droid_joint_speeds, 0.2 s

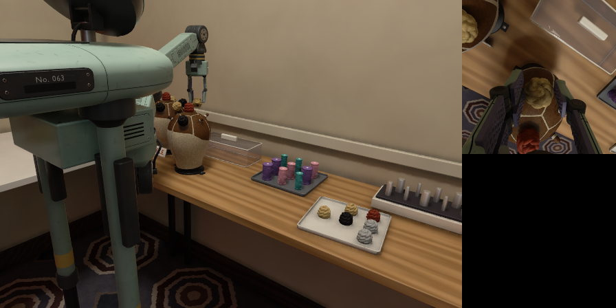R joints -49 116 81 38 78 116 152, 777 289 274, 0 -3 -100, 56 -83 2, 38. Torso joints 580. Base. Camera -214 -633 518, 75 56 -34, 61 -79 3

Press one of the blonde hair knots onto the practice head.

[-0.05, -0.02, 0.11, 0.03, -0.06, -0.01, -0.03, 0.78, 0.005, 0.000, 0.000, 0.00]
